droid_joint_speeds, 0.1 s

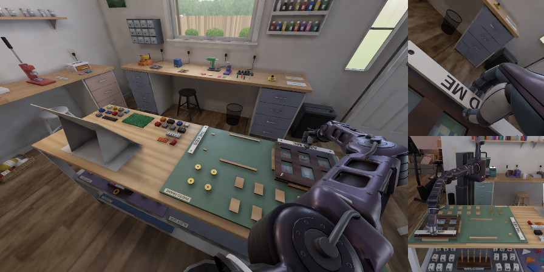R joints 96 103 -125 43 114 -32 -5, 173 -782 62, 0 0 -100, 50 -87 0, 24, tips 12 20 104, 20 56 105, 5 56 105, -8 35 47, -19 35 43. Torso joints 634. Base. Camera 115 -58 564, 59 -48 -65, -63 -77 0

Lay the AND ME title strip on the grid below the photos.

[0.03, -0.01, -0.07, -0.01, 0.05, 0.03, -0.02, 0.89, 0.000, 0.000, 0.000, 0.000, 0.000, 0.000, 0.000, 0.000, 0.000, 0.000, 0.000, 0.000, 0.000, 0.000, 0.000, 0.000, 0.000, 0.000, 0.00]
